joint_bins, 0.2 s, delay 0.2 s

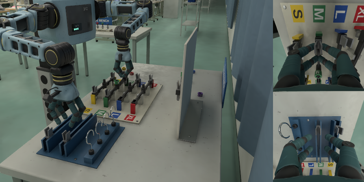R joints 77 75 -83 78 -92 84 -7, 470 -508 116, -1 0 -100, -98 -17 1, 32, tips 19 -24 131, 19 24 131, -19 24 131, -19 -23 131. L joints 93 23 -108 114 -95 73 101, 359 27 85, 0 0 -100, 99 17 0, 8, tips 18 12 130, 19 -12 130, -19 -5 127, -19 5 127. Torso joints 728. Base. Camera 1000 -1007 523, -44 80 -40, 88 48 0

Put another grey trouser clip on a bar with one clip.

128 127 128 128 128 128 128 73 128 128 128 128 128 128 128 128 128 128 128 128 128 128 128 128 128 128 128 0 128 128 128 128 128 128 128 128 128 128 128 128 128 128 128 128
